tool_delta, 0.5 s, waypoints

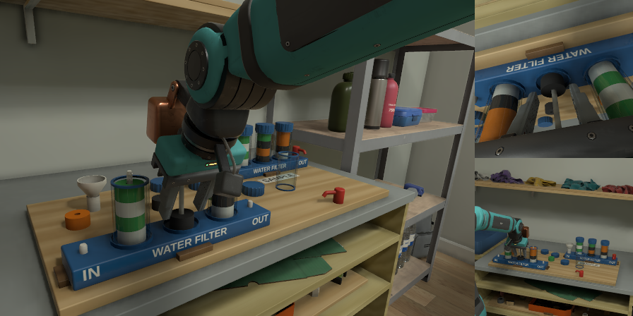R -71 187 431, -29 88 38, -79 0 -61, 47. Camera 267, 1 25 97, 100 -5 0

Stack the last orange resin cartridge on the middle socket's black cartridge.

R427536457500504499500
